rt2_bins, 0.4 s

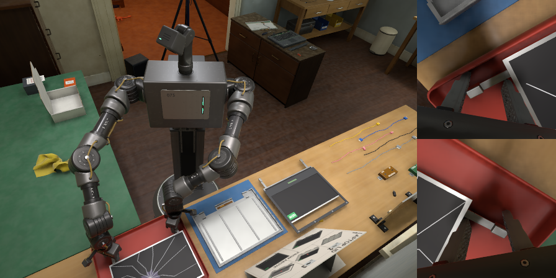R 632 -321 14, 2 1 -100, -36 -93 -2, 47. L 496 -49 14, 1 0 -100, 96 -28 1, 46. Base. Camera 1054 32 1210, -68 6 -73, 4 100 4

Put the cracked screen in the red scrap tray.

0 127 128 144 128 128 128 146 127 128 143 128 128 128 148 128 128 128
